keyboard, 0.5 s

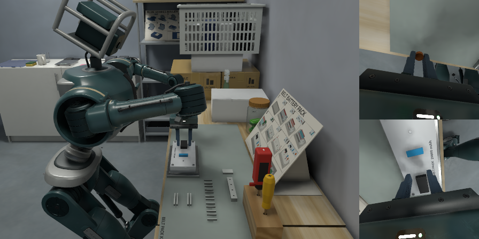R 11 556 1093, 0 100 -1, -100 0 3, 36. L -23 582 1387, 0 100 0, -3 0 -100, 19. Base. Camera 643, 0 38 92, 100 1 0

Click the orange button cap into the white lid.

R> d3 r13 s113 z14 L> d7 r26 s105 x19
